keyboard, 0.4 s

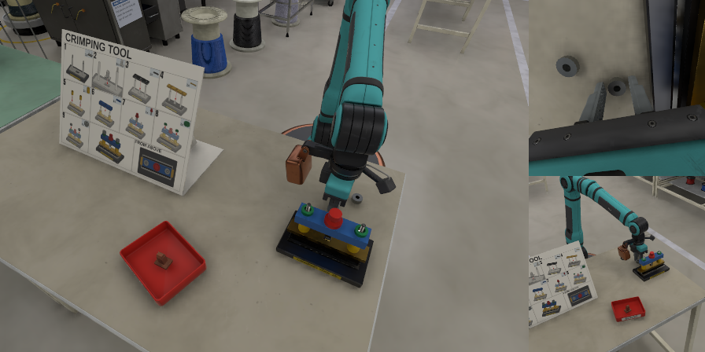R 176 545 423, 1 100 0, -43 0 -90, 35. Base. Camera 564, 2 73 69, 100 -3 0

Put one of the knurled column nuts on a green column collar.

> x35
